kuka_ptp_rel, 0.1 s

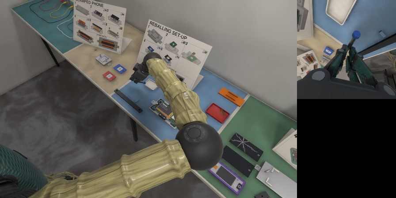R joints 115 48 55 99 -51 -48 -63, 800 -173 99, 10 52 -85, -99 -3 -14, 8. Torso joints 546. Base. Camera 218 -550 856, 52 26 -81, 44 -90 -1

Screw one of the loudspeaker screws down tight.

PTP_REL {A1 3.66, A2 -1.95, A3 -3.69, A4 2.51, A5 -7.08, A6 0.24, A7 2.11}
GRIP(6.8)
